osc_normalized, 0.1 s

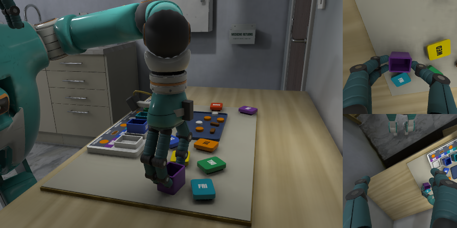R 370 -36 307, 0 0 -100, 0 100 0, 126, tips 0 -75 146, 12 74 147, -12 74 147. L 609 167 46, 0 0 -100, -20 98 0, 44, tips 0 31 146, 12 -30 147, -12 -30 147. Base. Camera 923 -162 310, -65 69 -33, 73 68 -3

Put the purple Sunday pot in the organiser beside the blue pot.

[0.000, 0.000, 0.000, 0.000, 0.000, 0.000, -1.00, 0.000, 0.000, 0.000, 0.000, 0.000, 0.000, 0.000, 0.000, 0.000, 0.000, 0.000, 0.000, 0.000, 0.000, 0.000, 0.54, 0.000, -0.040, -0.011, 0.000, 0.029, -0.005, 0.000, 0.029, -0.005, 0.000, 0.000, 0.000]
